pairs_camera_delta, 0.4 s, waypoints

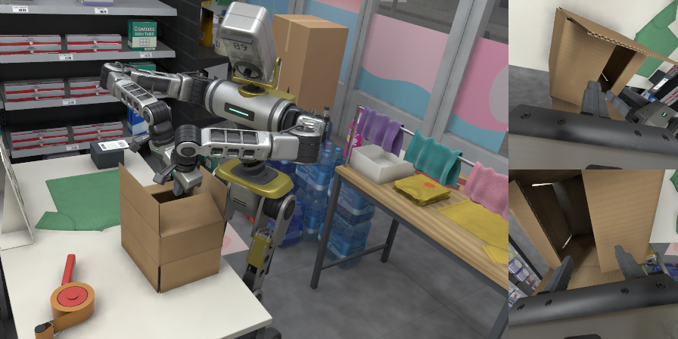R -243 31 1385, 14 90 40, -61 -24 75, 70. L -205 56 1250, -24 59 77, -61 -71 36, 0. Base. Camera 956, 12 -88 -46

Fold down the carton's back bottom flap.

R: position x=+32 y=+21 z=-8 rotation rx=+6.4 ry=+0.0 rz=+5.0 grip=+20 | L: position x=-44 y=-13 z=-49 rotation rx=+1.9 ry=-6.2 rz=-5.0 grip=+1 | base forward=-1 left=+0 turn_left=+0.0
